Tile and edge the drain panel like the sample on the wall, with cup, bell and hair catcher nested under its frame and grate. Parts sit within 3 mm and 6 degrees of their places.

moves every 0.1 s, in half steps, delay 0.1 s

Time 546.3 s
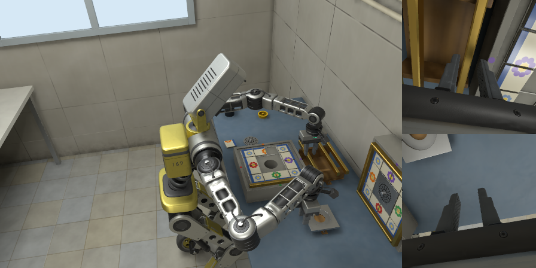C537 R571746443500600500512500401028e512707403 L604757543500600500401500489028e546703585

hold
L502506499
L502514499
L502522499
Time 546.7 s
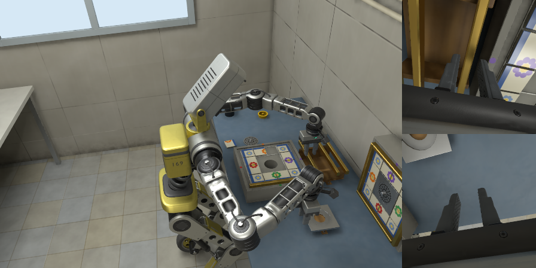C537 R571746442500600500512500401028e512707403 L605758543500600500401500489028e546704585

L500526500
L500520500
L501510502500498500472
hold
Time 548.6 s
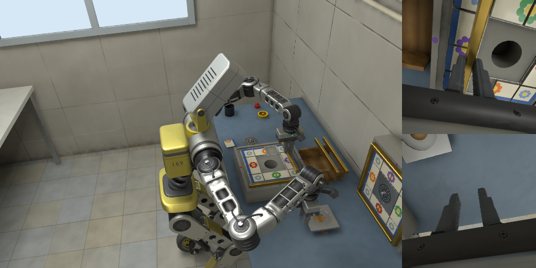C537 R571746443500600500512500401028e512707403 L575750540501600500401501488013e542696604

L392502489
L393504490
L394508489
L396508487
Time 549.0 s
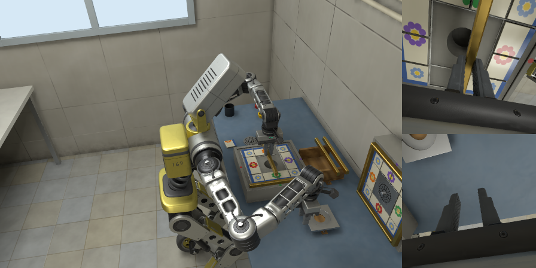C537 R571746443500600500512500401028e512707403 L552750538501600500401501488013e539694609

L404510488e501486489
L420512490e504492486
L442514495e504498483
L465512496
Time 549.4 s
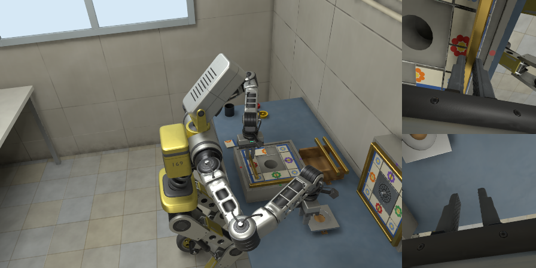C537 R571746443500600500512500401028e512707403 L530752536500600500401500488013e540692607

L485506498
L494502500
hold
hold
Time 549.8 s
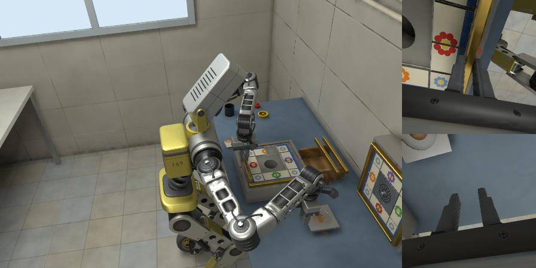C537 R571746443500600500512500401028e512707403 L527754536500600500401500488013e540692606

L499508498
L497518500
L497524500
L497524500
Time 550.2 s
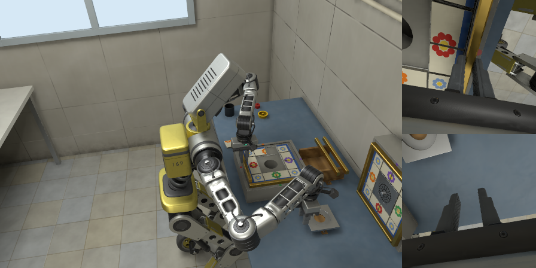C537 R571746443500600500512500401028e512707403 L526756536500600500401500488013e541694606

L500520500
L500514500
L500510500
L500506500
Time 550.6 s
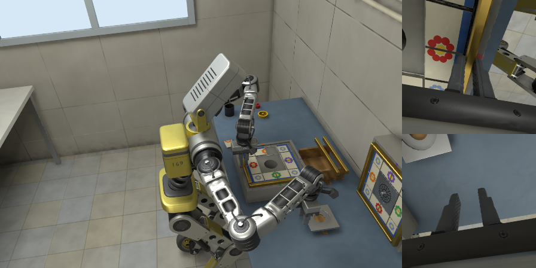C537 R571746443500600500512500401028e512707403 L526760536500600500401500488013e541696606

hold
L500500500
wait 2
L500500500500500500510
L500500500500500500508
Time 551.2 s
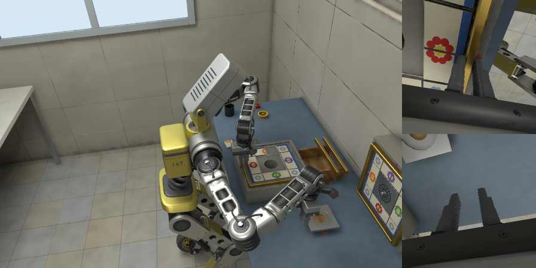C537 R571746443500600500512500401028e512707403 L526761536500600500401500488013e541696605

hold
hold
L500490500
L500474503
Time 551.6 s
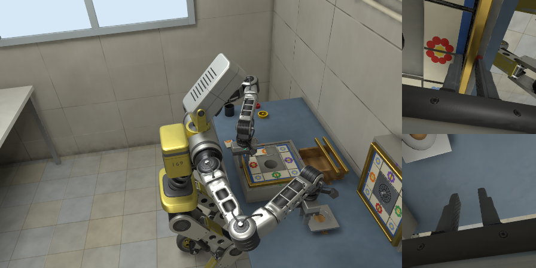C537 R571746443500600500512500401028e512707403 L526761536500600500401500488021e541696605

L506464522
L514466552500498500500
L517476581500496500495
L519484598500496500500
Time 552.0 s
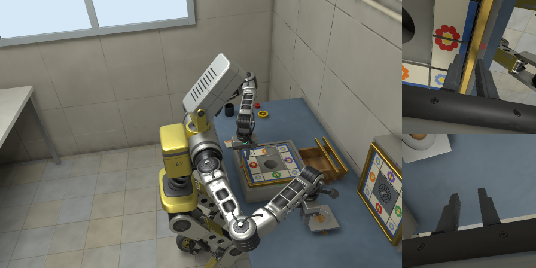C537 R571746442500600500512500401028e512707403 L528755541500600500401500488021e538693612

L521490606500494500500
L520496608503494500500e420510600
L515500609503494500500e412512588
R500500500 L513500609500494500500e401518581
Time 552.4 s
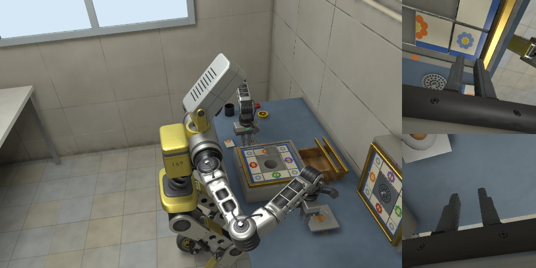C537 R571746443500600500512500401028e512707403 L532752563500600500401500484016e523695635

L511502610500494500500
L510502611503494500500
L505502609503494500500
L503504609500492500500
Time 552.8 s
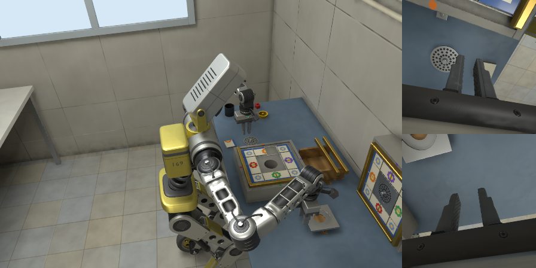C537 R571746443500600500512500401028e512707403 L535752587500600500402500479016e501700651

L498506610500492500500
L496508610502494499500
L493508610503494500500
L489508608501494502500
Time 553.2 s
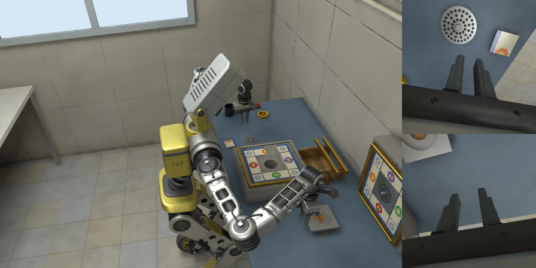C537 R571746443500600500512500401028e512707403 L535754611500600499403500474016e479706657

L486510608500494500500
L480512608502494499500
L476512606502494499500
L475512605503494500500
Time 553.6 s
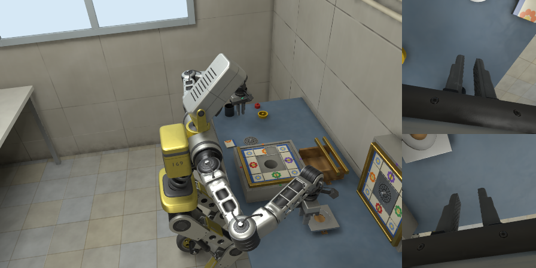C537 R571746443500600500512500401028e512707403 L531756638500600500405500469016e460710657

L470516603501494502500
Re500498500 L466518601500494500500e462512490
L464518595502494499500
L466520586502496499500
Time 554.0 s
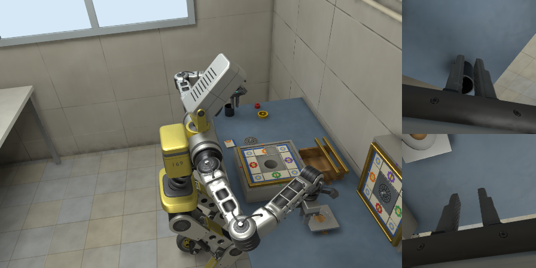C537 R571746443500600500512500401028e512707403 L525759658500600499406500465016e454711656

L472520565
L480520541501498502500
L490514522
hold
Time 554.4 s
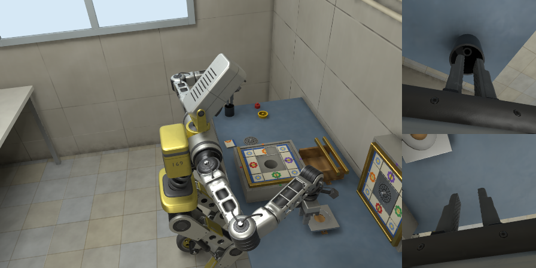C537 R571746443500600500512500401028e512707403 L519764673500600500407500463016e450712655

L498502501
hold
hold
L504506499
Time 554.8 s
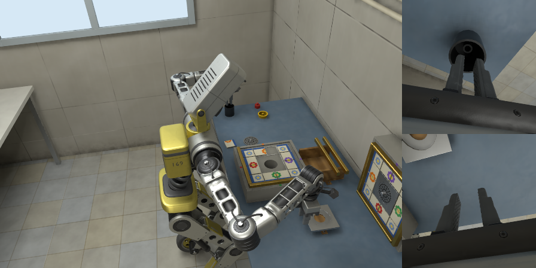C537 R571746443500600500512500401028e512707403 L519765674500600500407500463016e449712655

L504514499
L503530500
L501542502
L500534500
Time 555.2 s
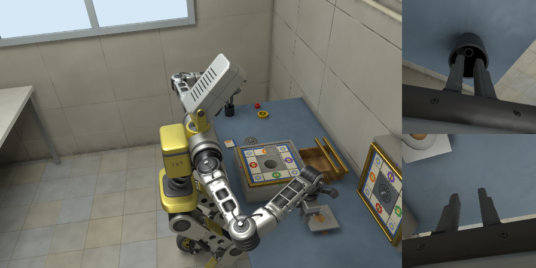C537 R571746443500600500512500401028e512707403 L519771674500600500407500463016e450711655

L500518500
L502510499
L500506500500500500525
hold
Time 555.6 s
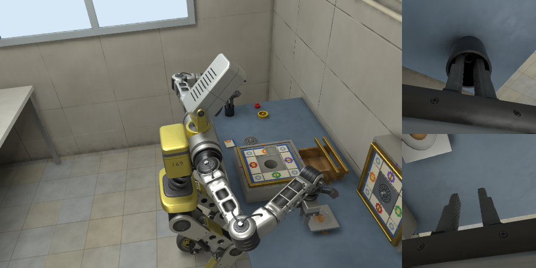C537 R571746443500600500512500401028e512707403 L519774674500600500407500463017e450711655

L500498500
hold
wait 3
L502480493
L505462482
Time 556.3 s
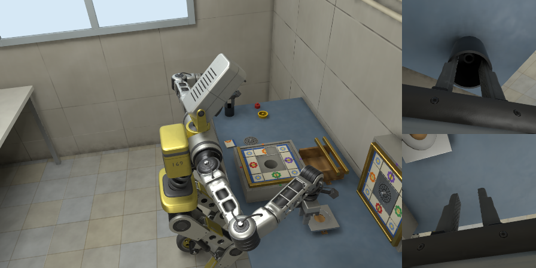C537 R571746443500600500512500401028e512707403 L519773674500600500407500463033e450711655

L513454451
L523454424
L527458407
L529466403
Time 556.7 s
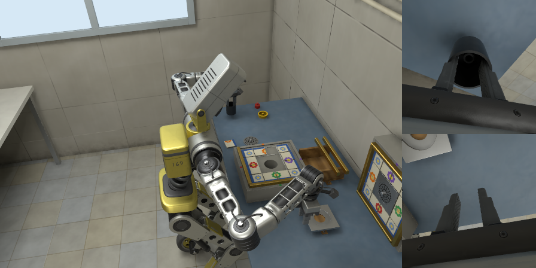C537 R571746443500600500512500401028e512707403 L522764664500600500407500463033e451711655

L529472400
L531476399
L531478399
L531480396499500498500
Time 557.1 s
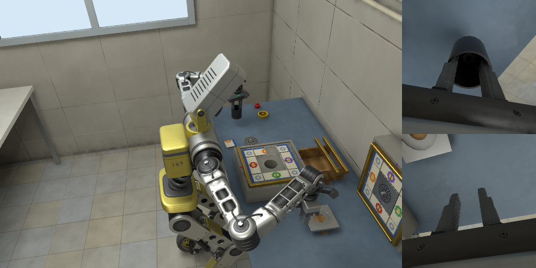C537 R571746443500600500512500401028e512707403 L529758642500600501407500463033e458710657

L530480397e572486503
Re499498498 L530482397e584476501
L532484397e593472493
L532484397
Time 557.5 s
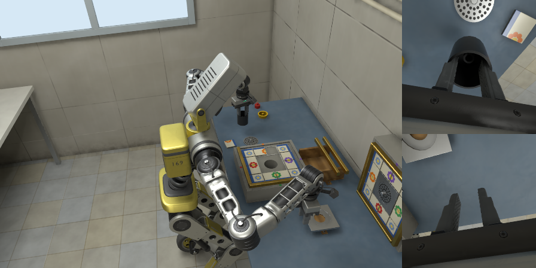C537 R571746443500600500512500401028e512706403 L535753619500600501407501463033e475707658

L531484399
L530486397
L531488396
L531490396e601474449
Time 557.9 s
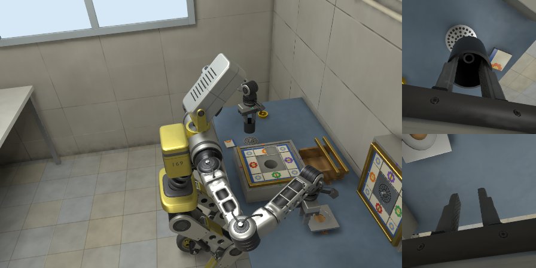C537 R571746443500600500512500401028e512707403 L541750597500600501407500463033e497701653

L531490396e596472440
L532490397e591476431
L531492396e584480423
L531496396e578484416
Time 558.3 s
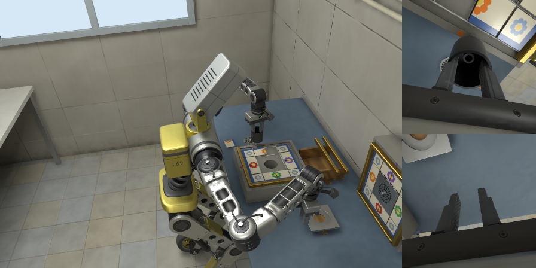C537 R571746443500600500512500401028e512707403 L548748574500600501407500463033e519695639

L531498396e570486412
L531502399
L527506407
L525510419
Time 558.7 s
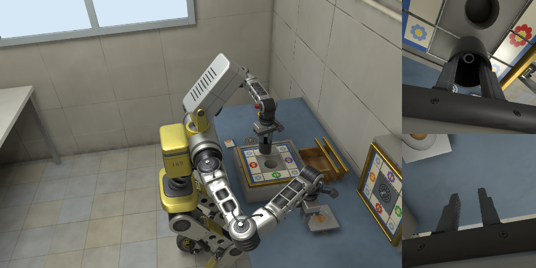C537 R571746443500600500512500401028e512707403 L555748548500600500407500463033e537693615

L518514444
L511518470
L504512489
hold
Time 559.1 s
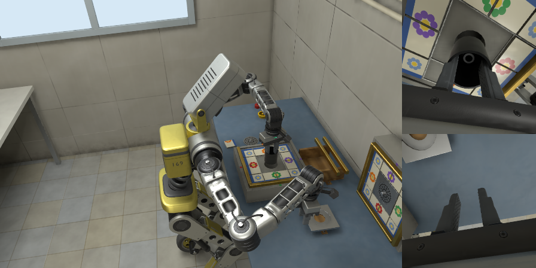C537 R571746443500600500512500401028e512707403 L558750538500600500407500463033e540694608

hold
hold
hold
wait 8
L502510499
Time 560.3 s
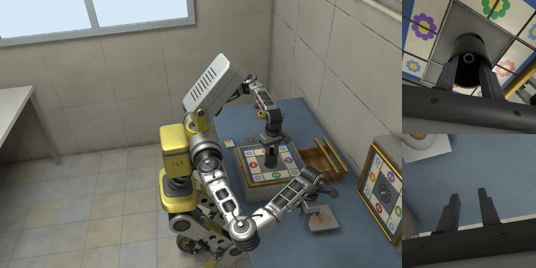C537 R571746443500600500512500401028e512707403 L558751538500600500407500463033e540694607

L500520497
L499522498
L500520500
L500526500
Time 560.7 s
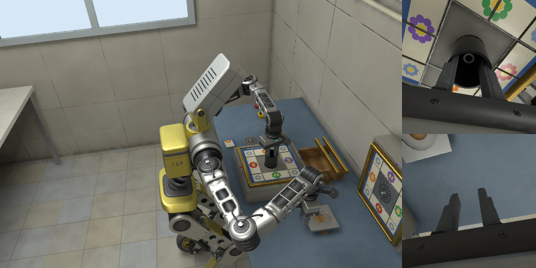C537 R571746443500600500512500401028e512707403 L558754537500600500407500463033e541696607

L500534500
L500544500e503516500
L500550500
L500548500
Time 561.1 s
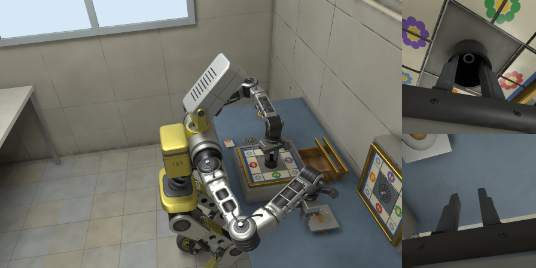C537 R571746443500600500512500401028e512707403 L558763537500600500407500463033e542701607

L500542500
L500528500
L500518500
L500508500
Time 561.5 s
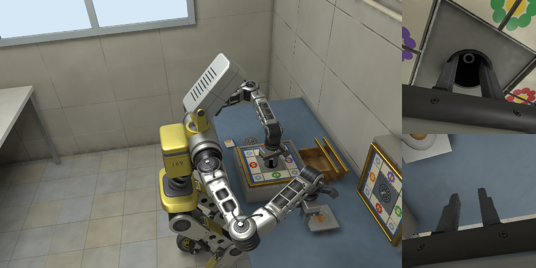C537 R571746443500600500512500401028e512707403 L558771537500600500407500463033e542705607

hold
hold
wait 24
L500500500500500500490
L500500500500500500490
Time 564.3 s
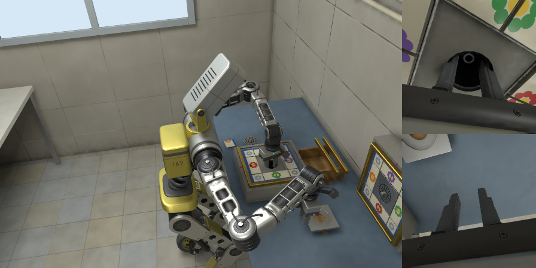C537 R571746443500600500512500401028e512707403 L558772537500600500407500463032e542705607

hold
L500500500500500500497
L500494500
L500478500
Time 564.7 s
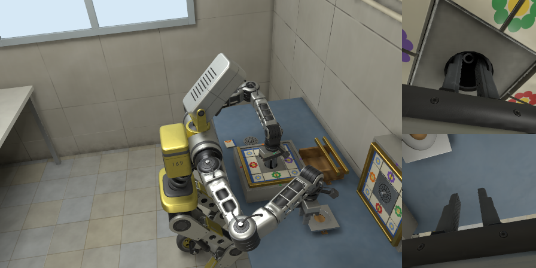C537 R571746443500600500512500401028e512707403 L558772537500600500407500463020e542705607

L500462500
L500452506
L500454521
L502464554e477476547
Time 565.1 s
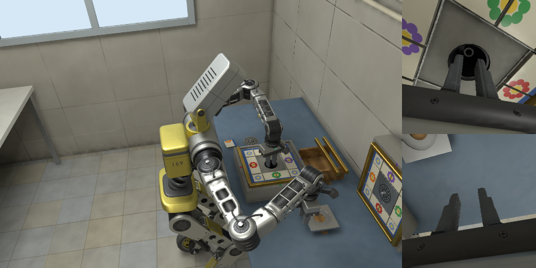C537 R571746443500600500512500401028e512707403 L558763538500600500407500463020e541700609

L502476581500500500508e466482567
L503486598
L502492605
L503496606
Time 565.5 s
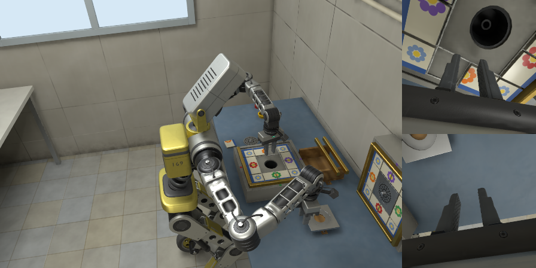C537 R571746443500600500512500401028e512707403 L559758557501600500407500463028e531698626

L503498606
L503502606e436502564
L503502606
L503502606
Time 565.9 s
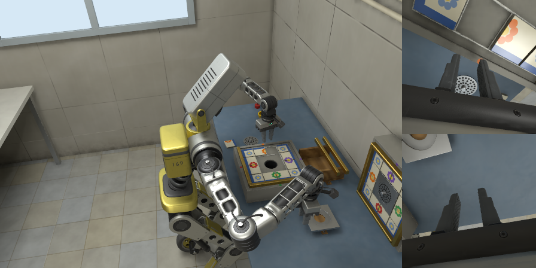C537 R571746443500600500512500401028e512707403 L560758580501600500407500463028e517700641

L501504608
L504506608
L504506608
L503508606e447506525
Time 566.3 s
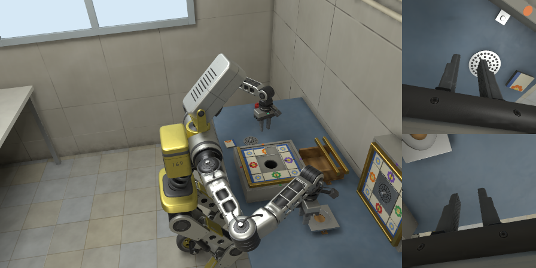C537 R571746443500600500512500401028e512707403 L561759604500600500407500463028e503703650

L502508605
L503508606
L503510606
L503510606
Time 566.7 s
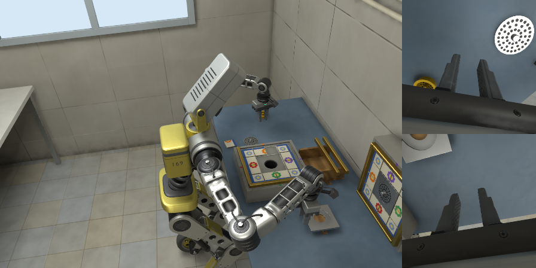C537 R571746443500600500512500401028e512707403 L561761624501600500407500463028e495704654

L503512606
L503512606
L504512605e493500501
L503514604e504496499
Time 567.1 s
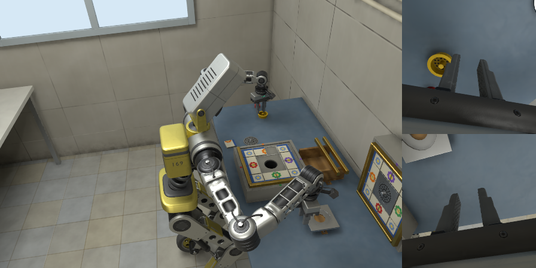C537 R571746443500600500512500401028e512707403 L562763648500600500407500463028e490707655

L503514604
L504516605
L505520602
L502522591
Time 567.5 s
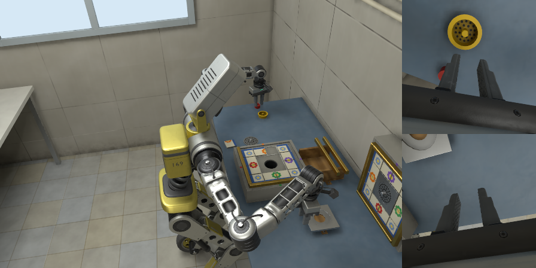C537 R571746443500600500512500401028e512707403 L563767674500600500407500463028e495708654

L502520572
L504520550
L504516529
L502510511
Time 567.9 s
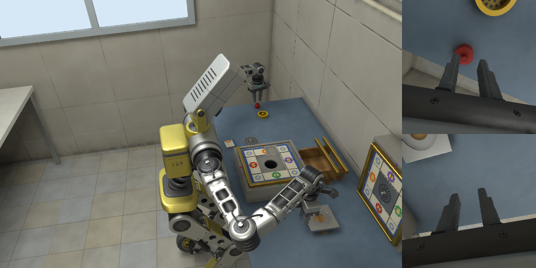C537 R571746443500600500512500401028e512707403 L564771688500600500407500463028e502710651

L501502502
hold
hold
L503518500
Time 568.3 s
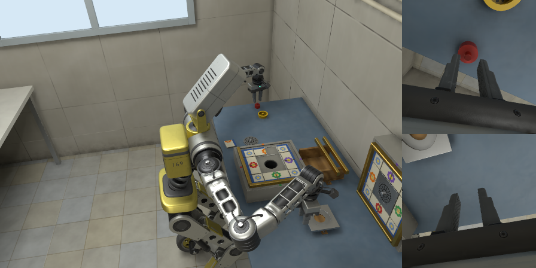C537 R571746443500600500512500401028e512707403 L564772689501600500407501463028e502710651

L504534499
L504528499
L503510500500500500472
hold
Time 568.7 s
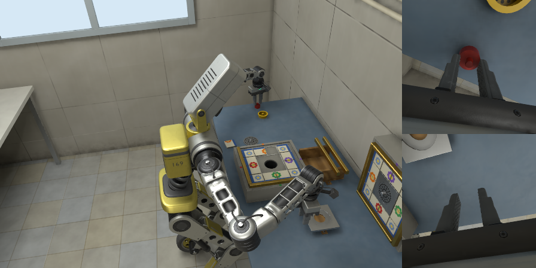C537 R571746443500600500512500401028e512707403 L565777689501600500407501463028e503712651

hold
L500498500
hold
hold
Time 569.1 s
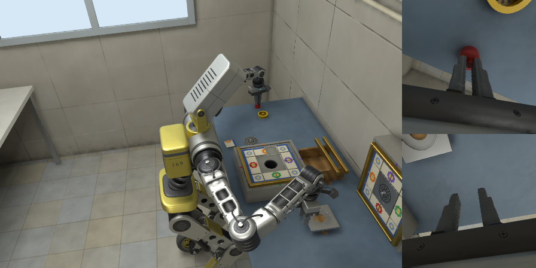C537 R571746443500600500512500401028e512707403 L565777689500600500407501463011e504712651

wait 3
L499482493
L498464480
L499454450e464474513
L498456422e456472517
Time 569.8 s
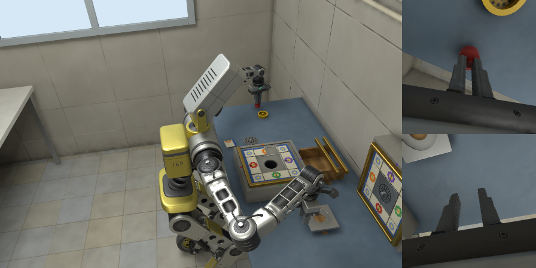C537 R571746443500600500512500401028e512707403 L564773687501600500407501463011e501711652

L496460405
L497468399
L497472396
L497476394
